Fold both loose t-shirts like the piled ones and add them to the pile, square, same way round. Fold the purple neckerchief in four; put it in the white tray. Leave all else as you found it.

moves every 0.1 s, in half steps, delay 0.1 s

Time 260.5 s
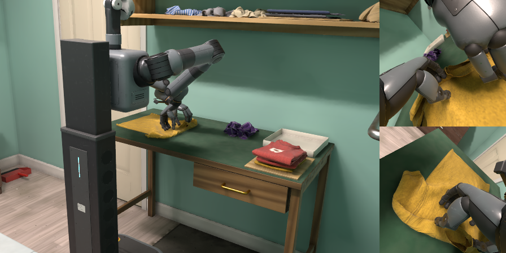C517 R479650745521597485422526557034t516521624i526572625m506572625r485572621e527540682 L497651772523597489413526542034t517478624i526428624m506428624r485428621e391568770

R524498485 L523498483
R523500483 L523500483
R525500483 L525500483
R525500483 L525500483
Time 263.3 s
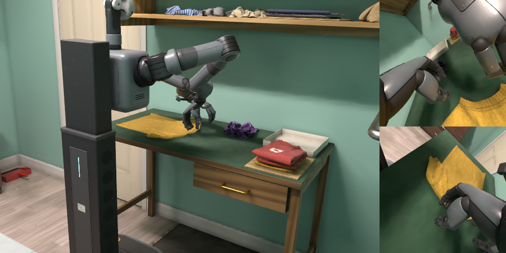C517 R509641722520597485421525556034t516521624i526572625m506572625r485572621e540532652 L528641752524597489413526542034t517478624i526428624m506428624r485428621e417562762

L500500500
R500500500
hold
Le488516502
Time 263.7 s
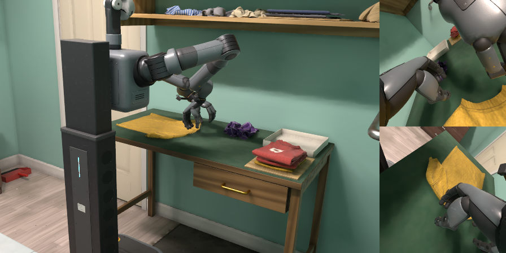C517 R509641722520597485421526556034t516521624i526572625m506572625r485572621e539532652 L528641753524597489413526542034t517478624i526428624m506428624r485428621e417562762

Le480540504
Le478554502
Le479558498
Le478564492
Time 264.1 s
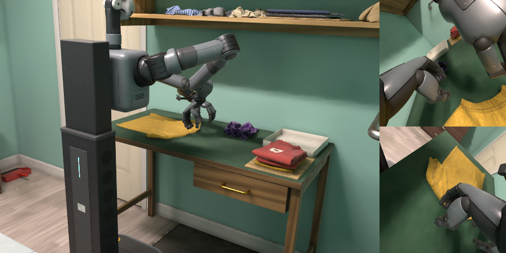C517 R509641722521597485422526556034t516521624i526572625m506572625r485572621e539532651 L528641752523597489413526542034t517478624i526428624m506428624r485428621e414569762

Le483568485
Le485570478
Le490568471
Le497568464
